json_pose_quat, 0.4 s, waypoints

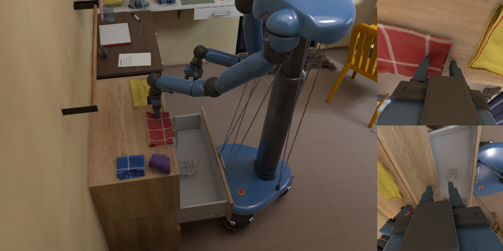R 353 -250 853, 27 0 -96, -96 -1 -27, 40. L 560 -82 815, 0 2 -100, 0 -100 -2, 52. Base. Camera 643 1333 2124, -13 -70 -71, -98 17 1
{"right": {"position": [0.353, -0.250, 0.853], "rotation": [0.099, -0.703, 0.698, -0.097], "gripper": 0.040}, "left": {"position": [0.560, -0.082, 0.815], "rotation": [0.008, -1.000, 0.001, 0.000], "gripper": 0.052}, "base": [0.000, 0.000, 0.000]}

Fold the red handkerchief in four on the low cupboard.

{"left": {"position": [0.561, -0.082, 0.810]}}
